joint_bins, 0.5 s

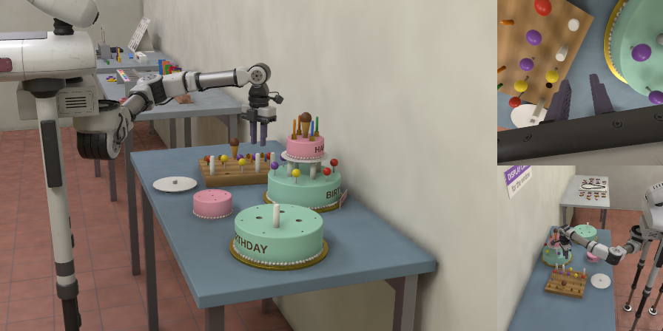R joints -61 102 81 90 77 99 115, 759 136 156, -1 -1 -100, 56 -83 0, 28. Torso joints 555. Base. Camera 147 -1759 709, 28 91 -30, 96 -29 0

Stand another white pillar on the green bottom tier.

123 111 144 125 145 113 140 66 128 128 128 128
